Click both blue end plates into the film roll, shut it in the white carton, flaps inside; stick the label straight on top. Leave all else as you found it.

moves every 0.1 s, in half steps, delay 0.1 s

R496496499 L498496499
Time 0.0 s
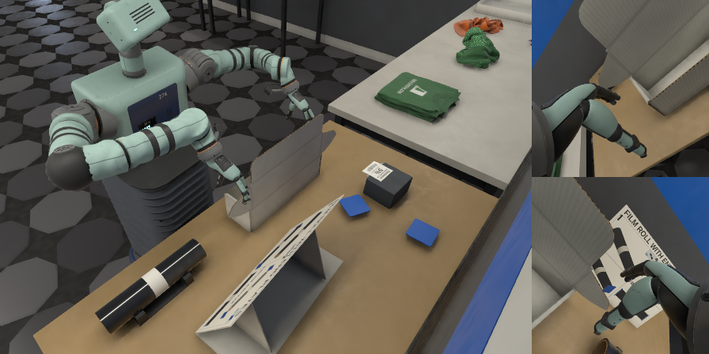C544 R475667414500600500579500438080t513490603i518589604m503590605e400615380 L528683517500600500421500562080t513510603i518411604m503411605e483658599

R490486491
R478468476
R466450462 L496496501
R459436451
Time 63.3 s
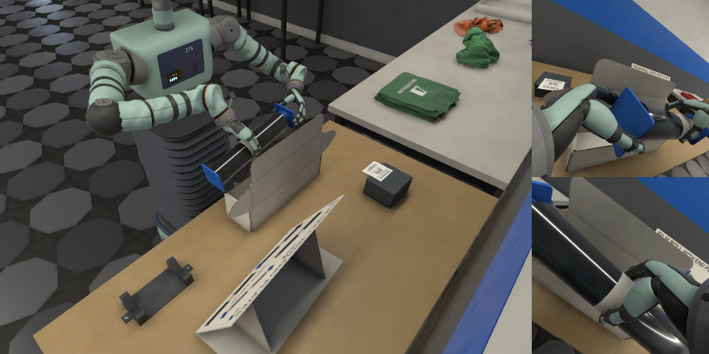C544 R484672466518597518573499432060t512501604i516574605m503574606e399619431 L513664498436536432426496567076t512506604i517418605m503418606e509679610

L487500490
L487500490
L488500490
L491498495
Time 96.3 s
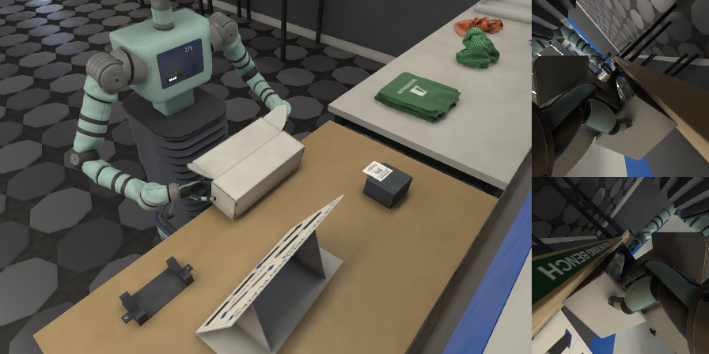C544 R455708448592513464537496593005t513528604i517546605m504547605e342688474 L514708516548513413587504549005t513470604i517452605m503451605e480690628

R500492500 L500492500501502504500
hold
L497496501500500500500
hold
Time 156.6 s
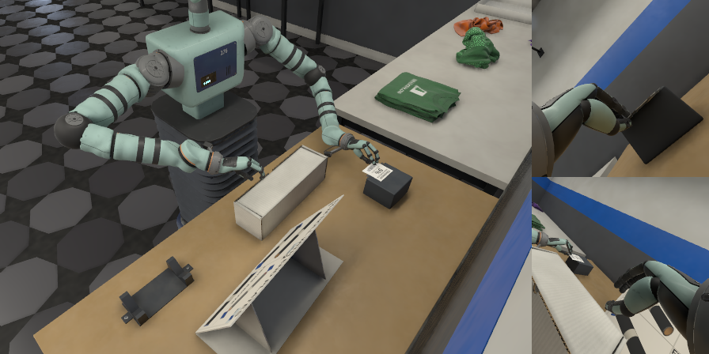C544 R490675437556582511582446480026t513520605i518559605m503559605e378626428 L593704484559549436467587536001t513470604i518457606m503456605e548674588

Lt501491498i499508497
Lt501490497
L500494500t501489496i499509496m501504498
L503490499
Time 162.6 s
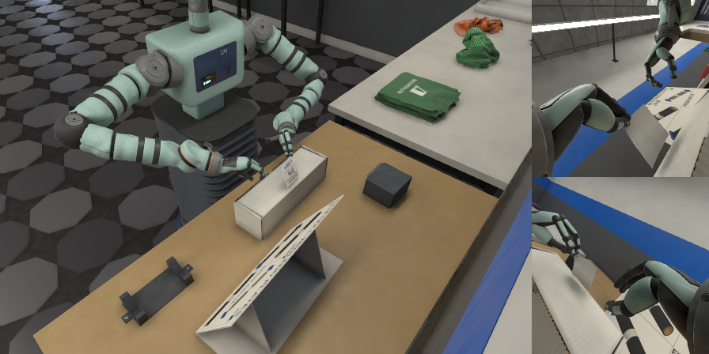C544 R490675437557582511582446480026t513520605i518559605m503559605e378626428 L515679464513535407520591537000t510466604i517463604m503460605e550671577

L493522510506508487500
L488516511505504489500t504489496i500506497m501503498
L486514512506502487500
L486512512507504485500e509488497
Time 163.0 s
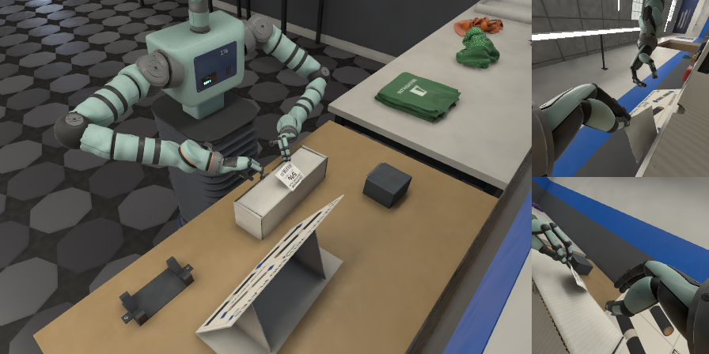C544 R490675437557582511582446480026t513520605i518559605m503559605e378626428 L513684466513538408530586540000t510466604i518463604m503460605e551669578

L486512510506504487500t504489496e510488495
L494508506504502493500
L499500504501500496500
hold
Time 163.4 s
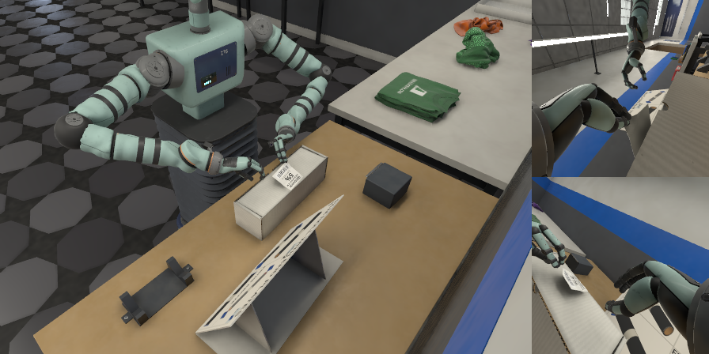C544 R490676437556582511582446480026t513520605i518559605m503559605e378626428 L512687467514540409537583542000t510465604i518463604m503460605e552668577

hold
L498500506501502496500t503491497i498505498m500503499
L495504509502502492500t503496499i499503499m500501500
L495506511505502491500
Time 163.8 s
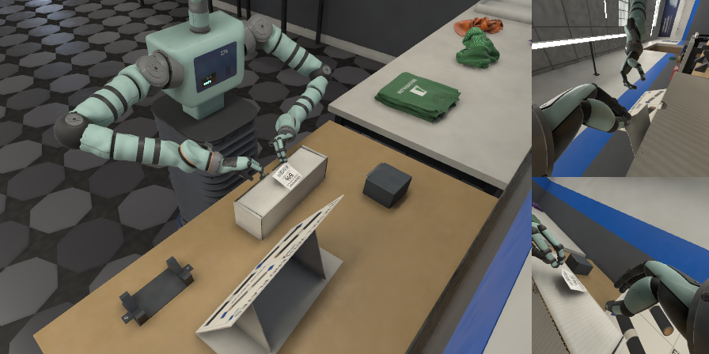C544 R490675437556582511582446480026t513520605i518559605m503559605e378626428 L511687468514540410540581543000t510465604i517461604m503460605e552667578

L495506511505502491500
hold
L499498504t503495498m500502499
hold
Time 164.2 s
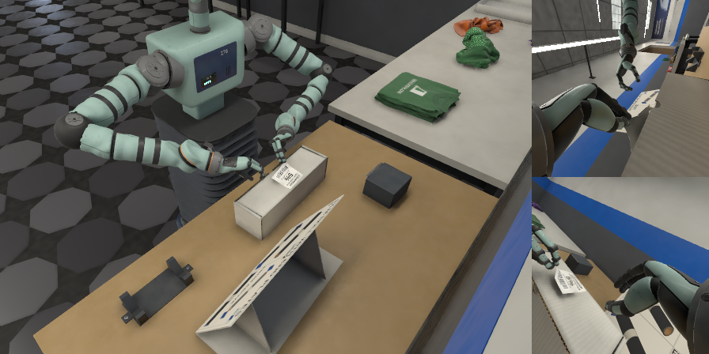C544 R490675437556582511582446480026t513520605i518559605m503559605e378626428 L511689469515542410543579544000t510466604i518462604m503460605e553666578

hold
L505498504501506498500
L511500505501510496500t503494499
L506504506502508492500
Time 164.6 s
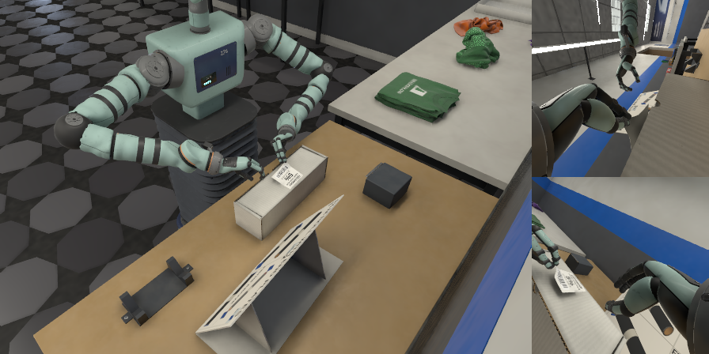C544 R490675437557582511582446480026t513520605i518559605m503559605e378626428 L512689470512542410546578543000t510466604i518462604m503461605e554664579

L500506506504506489500
L499504504
hold
hold
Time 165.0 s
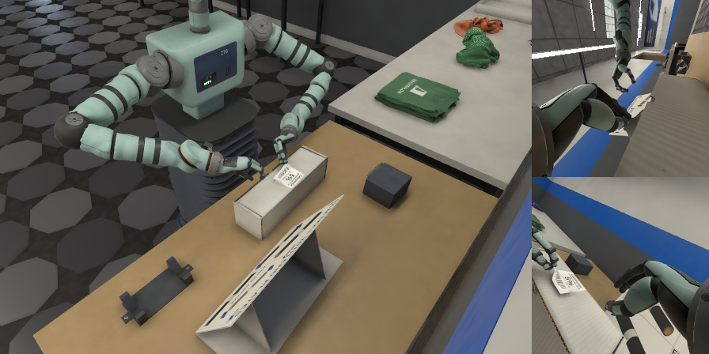C544 R490675437556582511582446480026t513520605i518559605m503559605e378626428 L512690470512543411551575543000t510466604i518462604m503461605e555663578

hold
L500504506502500494500
L499510510503502490500
L498506508502502492500
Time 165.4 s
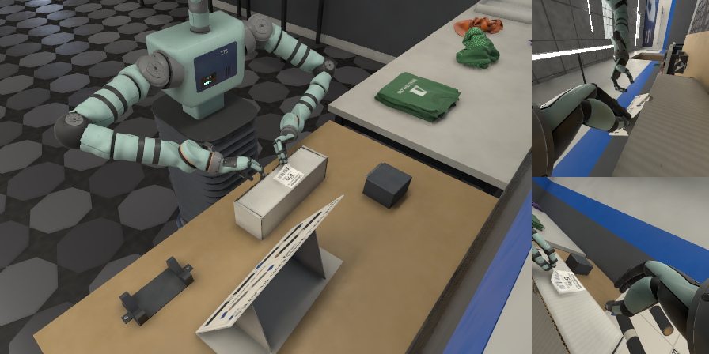C544 R490675437556582511582446480026t513520605i518559605m503559605e378626428 L512692471513544411554572543000t510466604i518462604m503461605e555663579

hold
hold
hold
L499498504
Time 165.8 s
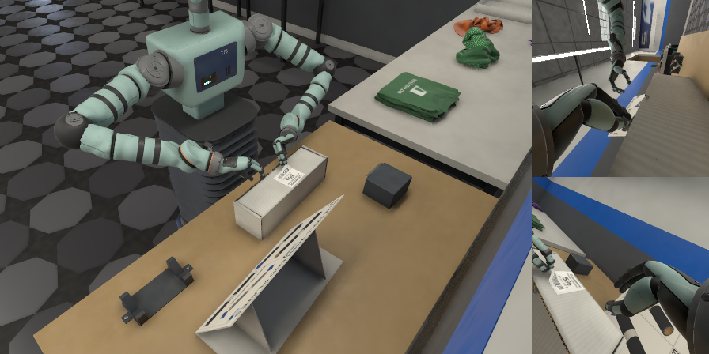C544 R490675437556582511582446480026t513520605i518559605m503559605e378626428 L512692471514544411555571544000t510466604i518462604m503461605e555662579

R503498505
R520508517
R541516530
R560524542
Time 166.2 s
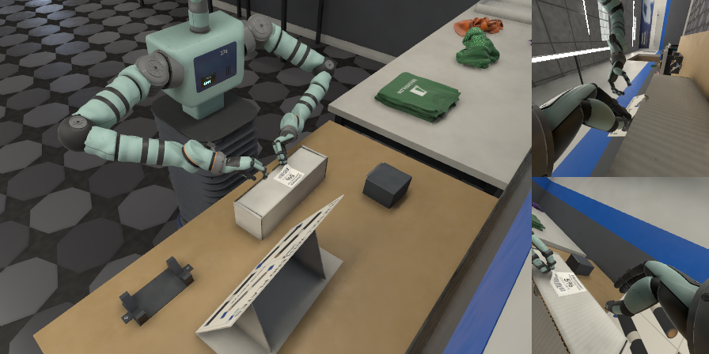C544 R495678440557582511582446480026t513520605i518559605m503559605e384629426 L512692471514544411555571544000t510466604i518462604m503461605e555662579

R570530551
R574532552
R572532552e589546496
R567530548
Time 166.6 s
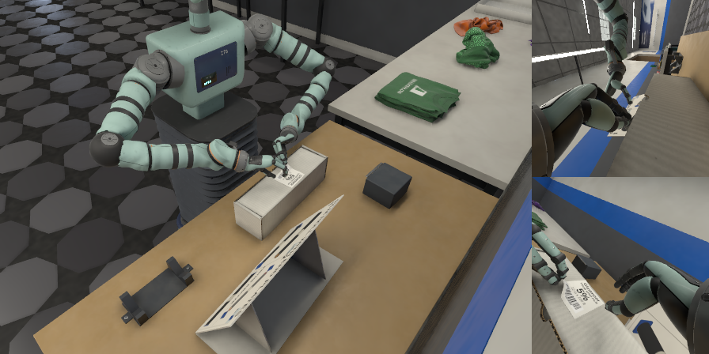C544 R511686450556582511582446481026t513520605i518559605m503559605e402640423 L512692471514544411555571544000t510466604i518462604m503461605e555662579

R556528543500498500500
R533522529
R512514514
R502510507
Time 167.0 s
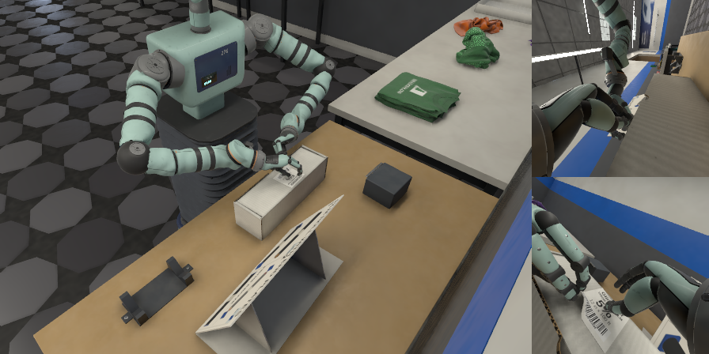C544 R520691457556582511582446481026t513520605i518559605m503559605e412647425 L512692471514544411555571544000t510466604i518462604m503461605e555662579

R499508504
R497510503
R499512502
R502510501t500496501 L502496501t503497499i499499500m500498500
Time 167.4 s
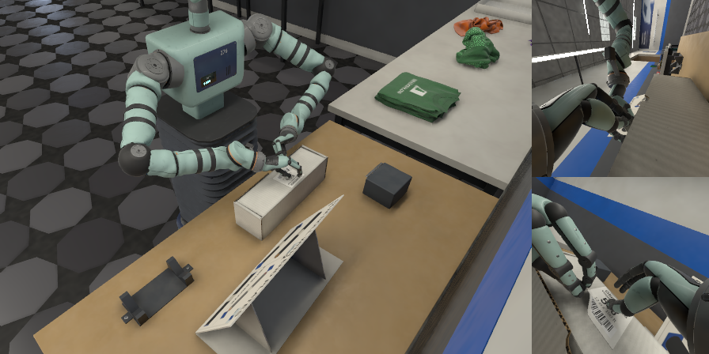C544 R519693457556582511582446481021t513525603i518559605m503559605e412648426 L511692472514544411555571543000t510466604i518462604m503461604e555662579

Rt499493501 L502494501t503496499
Rt499491502 Lt503499499i500496501m500496500
Rt499490502 Lt502504500i500490502m500491501
Rt499489502 Lt502508500i500490500m500489500
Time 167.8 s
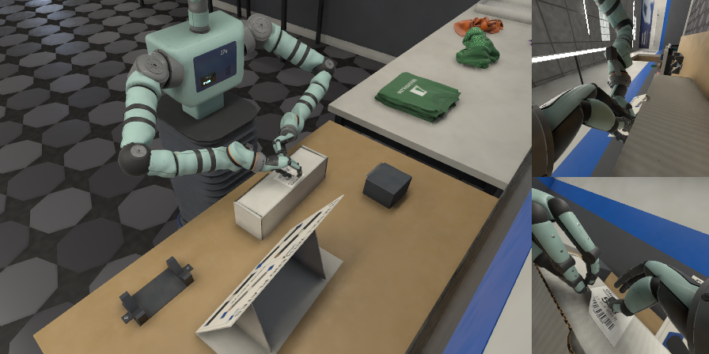C544 R519693457556582511582446481020t514526603i518559605m503559605e412648426 L512692471514544411555571544000t511467604i517460605m503457605e555662579

Rt498488502 Li501486501m500490500
Rt498487502 Li501488500
Rt498486502 Li500493500
Rt498485502 Li500498500
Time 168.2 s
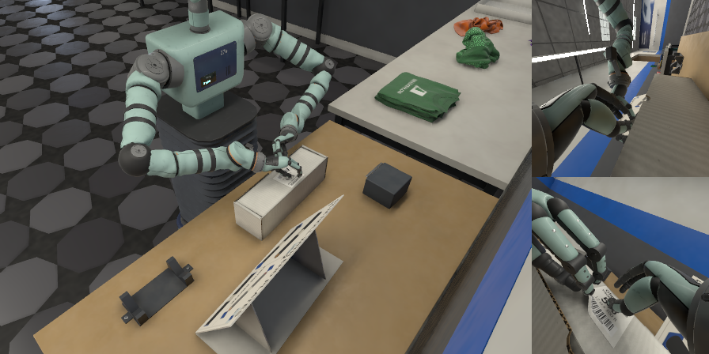C544 R519693457556582511582446481021t513525603i518559605m503559605e412648426 L512692472514544411555571543015t512474604i518446606m503447605e555662579

R502508501t498484502 Lt500501500
Rt498483502 L501496511
Rt498482502 L500494521
Rt497481502 L501492523
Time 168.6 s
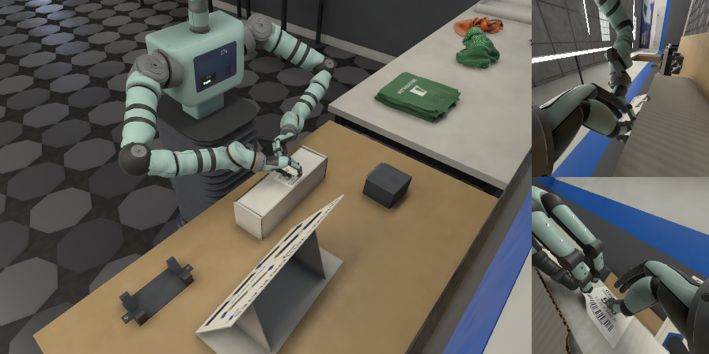C544 R519693457556582511582446481022t514524604i518559605m503559605e412648426 L512691474514544411555571544015t512475604i518446605m503447605e556662581

Rt497481502 L507492523504500501500
Rt497480501 L524494522512500502500e517466520
Rt497480501 L542492521520500502500e523448520
Rt497479501 L549494517526500504500e521444519
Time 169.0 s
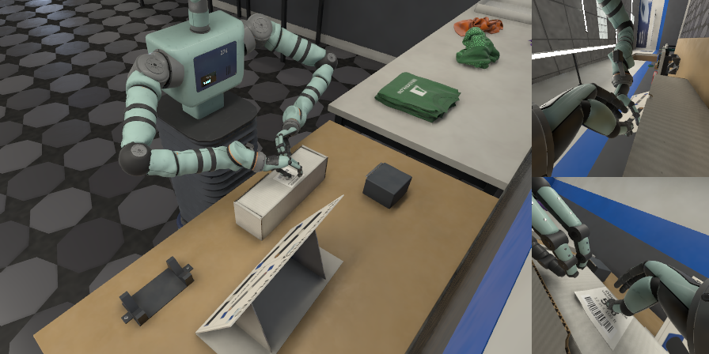C544 R520692457556582511582446482022t513523604i518559605m503559605e412648426 L517690479513552415554568550015t512475604i518446605m503447605e559655586

Rt497478501 L546498512524500505500e517450514
L529504507514500502500e508474507
Rt497477501 L510510503506500500500
L502510501
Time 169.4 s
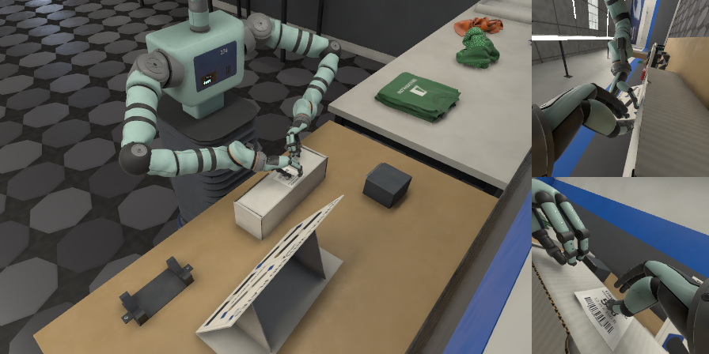C544 R520692457556582511582446482023t513523604i518559605m503559605e412648426 L524692481512562422553562558015t512475604i518446605m503447605e561648588

Rt497476501 L500510500
hold
Rt497475501 L498502499
Lt502502501
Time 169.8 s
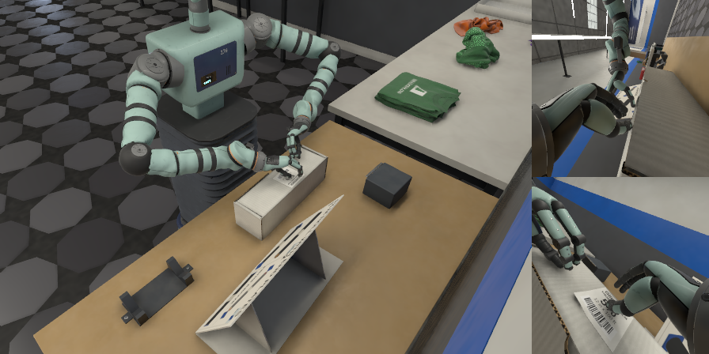C544 R520692457556582511582446482023t513522605i518559605m503559605e412648426 L524693481512562422553562558013t511473604i518446605m503447605e561650588

Rt497475500 Lt502503501
Rt498474500
R494508494 L499502497t503504502
R488504486t498473499
R485504474 L499502497t504505502
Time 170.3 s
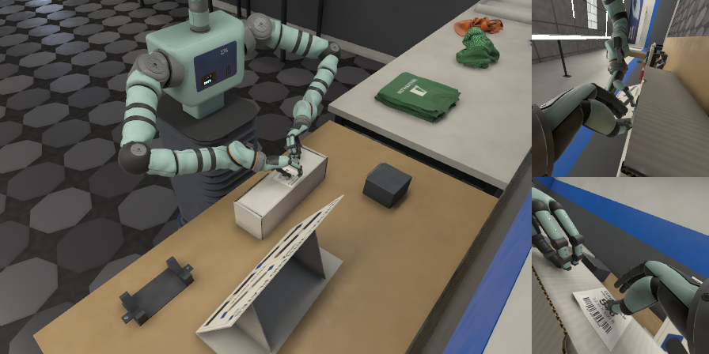C544 R519692456556582511582446482026t515520605i518559605m503559605e411647425 L524694481512562422553562558012t511471604i518446605m503447605e561650588

R487506467t495476498 Lt504507502
R504506468t492479499
R522508476t490483499e521498500 Lt505508501
R529510494t488488499 Lt505508501
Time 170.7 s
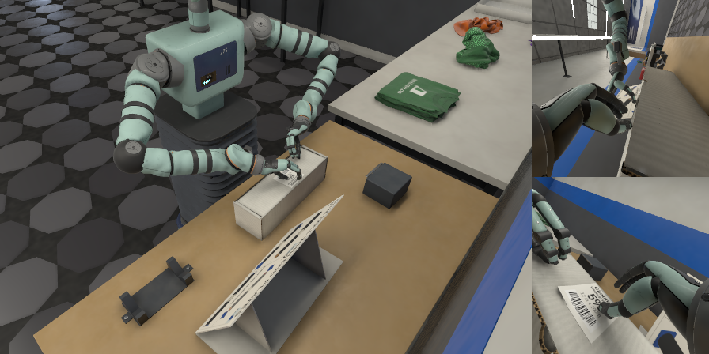C544 R520690451556582512582446481038t522508605i518559605m503559605e411645425 L523693481512561422553562557013t511473605i518446605m503447605e561650588

R534514513t487494499 Lt506508501
R537518524t486500500
R535518530t487505500 Lt507507501
R525516533t491505500
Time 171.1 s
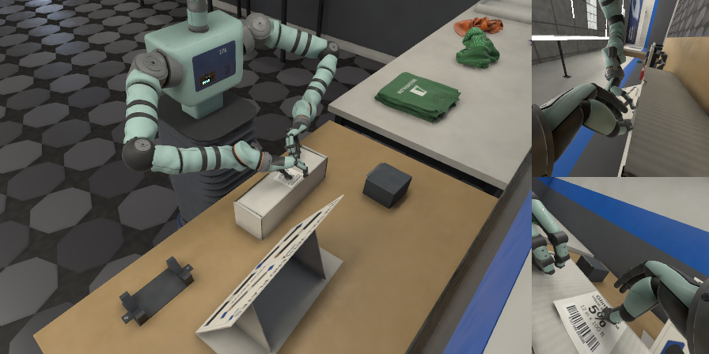C544 R525691456555583512583447481034t509512604i518559605m503559605e418645425 L523693481512562422553562557014t511473604i518446605m503447605e561650588

R510514535t496503500 Lt507508502
R492512533t501501501 Lt507509502
R476508530t503499501e486520504 Lt507510502
R468504530t504496502e480514502
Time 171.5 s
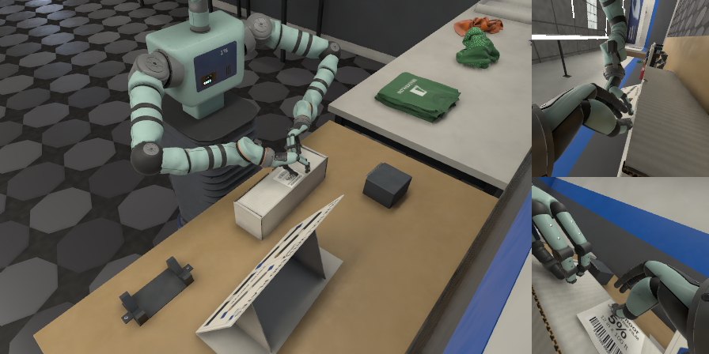C544 R524692463556582511583447482023t505523602i518559605m503559605e419649426 L524693481512562422553562558013t513472604i518446605m503447605e561649588

R465502525t505495502e479514502 Lt506511502
R464502508t506494502e473506500 Lt505512502
R466502489t506494502 Lt505512502
R467502477t505494502 Lt505513502
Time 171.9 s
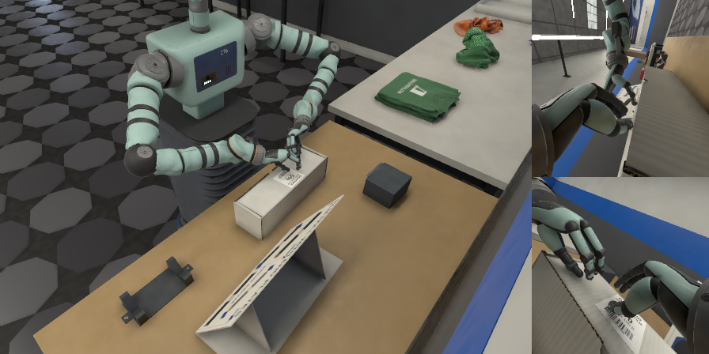C544 R517692464556582511582446481024t512522604i518559605m503559605e413649426 L524693481512562422553562557013t513473604i518446605m503447605e561649588

R472502470t503493501
R473500466 Lt505513502
R474500469t498493501
R483502480t497494501 Lt505513502
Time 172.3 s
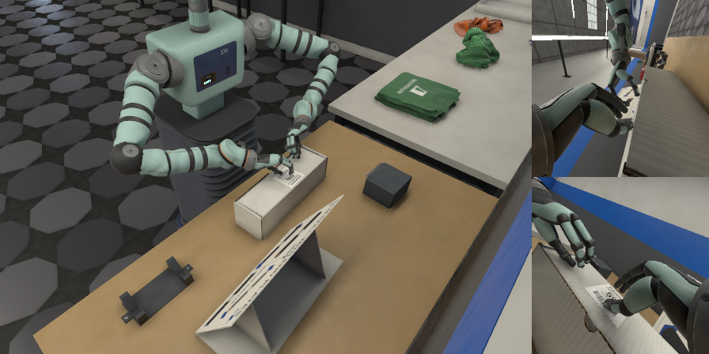C544 R511692458556582511582446481025t517521604i518559605m503559605e405647425 L524693481512561422553562557014t513473604i518446605m503447605e561649588

Rt496494501 Lt505514503
Rt495493501
Rt494493501 Lt505514502
R499500497
R499496497t493493500 L501500498
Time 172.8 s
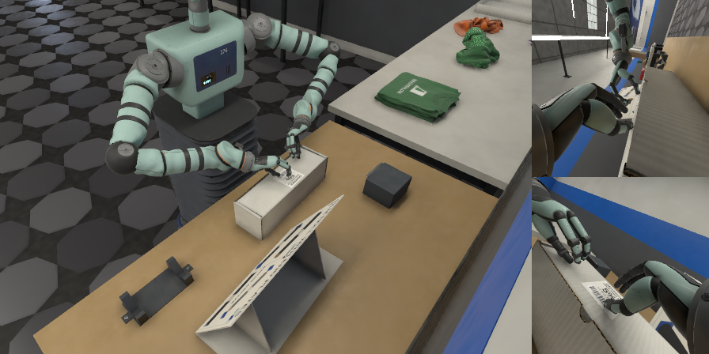C544 R511692457556582511582446481025t515521605i518559605m503559605e404647425 L524693481512561422553562557014t513473604i518446605m503447605e561649588

R499492497 L500494500t506515502
R499490497t495494500 L498490499
R494482500 L497484503t503513502
R471458497t499499500e475460492 L498460514t502511501
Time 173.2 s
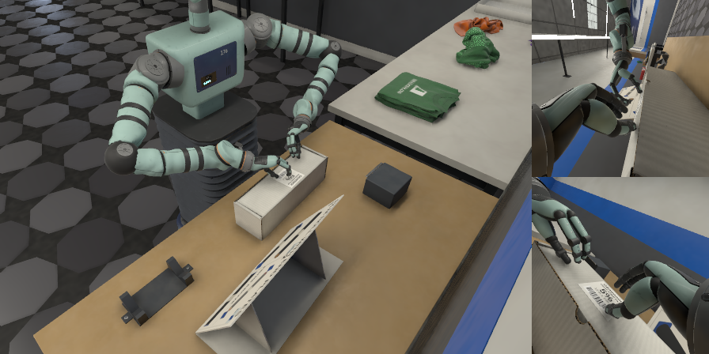C544 R510690457556582511582446481031t510515605i518559605m503559605e403645425 L524691481512562422553562558022t516481606i518446605m503447605e561648588

R448436492t502500500i500504500m500504500e450434491 L496436520t500510500i500497500m500497501
R433426485t503495500i500509500m500509500 L495428522t497502499i500492500m500491501
R428428482t503490500i500514500m500514500 L494432519t496502498i500486500m500486500
R429432478t502490500i500513500m500513500 L495438515t496506499i500483500m500483500e507450513
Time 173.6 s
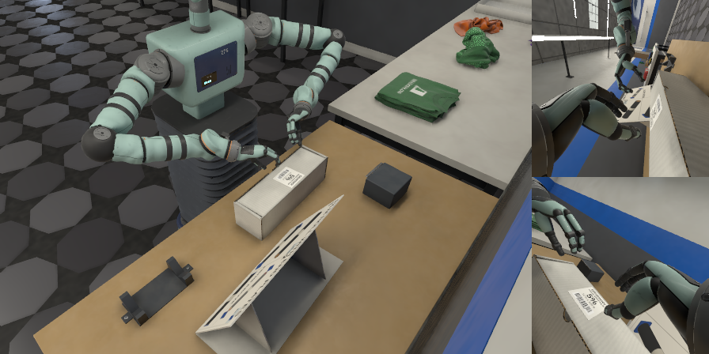C544 R497675453556582511582446481043t512511605i518567606m503567605e389629424 L523677485512562422553562558037t515489606i518439606m503439606e564636592

R430436476i500508500m500508500 L497444516t498508499i500486500m500486500e504454514
R441446482 L498454514e501464511
R457460489 L497464510
R476478495 L498480506
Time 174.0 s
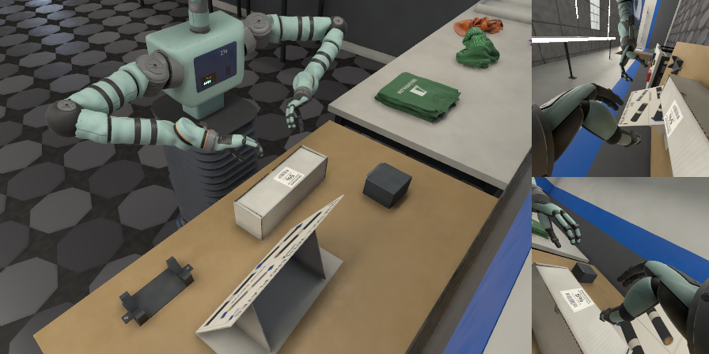C544 R484664449556582511582446481057t513504605i518574606m503575605e374616431 L523667488512562422553562558057t513496605i518426606m503426606e564627595

hold
hold
R500498500
hold
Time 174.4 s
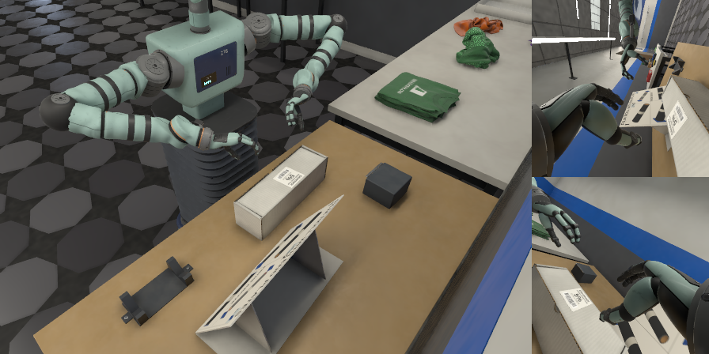C544 R484663449556582511582446481057t513504605i518574606m503575605e373615431 L523666488512562422553562558058t513496605i518426606m503425606e564627595

hold
R497496501
L497498501
L497498501
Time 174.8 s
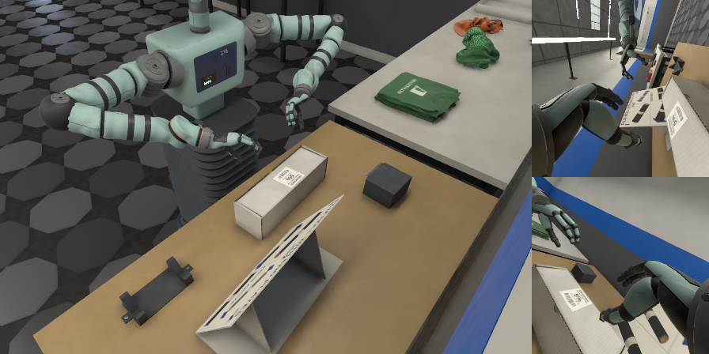C544 R483663449556582511582446481057t513504605i518574606m503575605e373615431 L523666488512562422553562558058t513496605i518426606m503425606e564627595

hold
hold
R497498501
hold
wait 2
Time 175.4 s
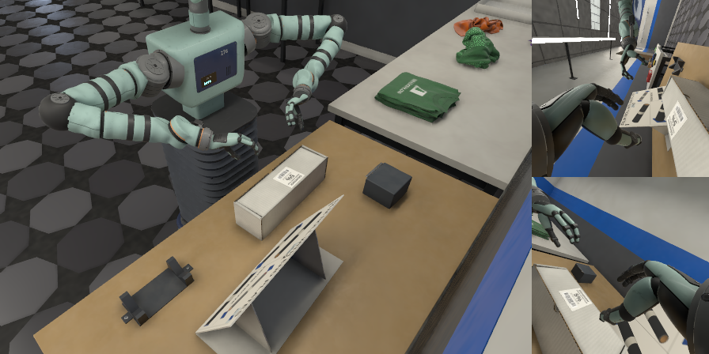C544 R483663448556582511582446481057t513504605i518574606m503575605e372615431 L523666488512562422553562558058t513496605i518426606m503425606e564627595

hold
hold
hold
hold
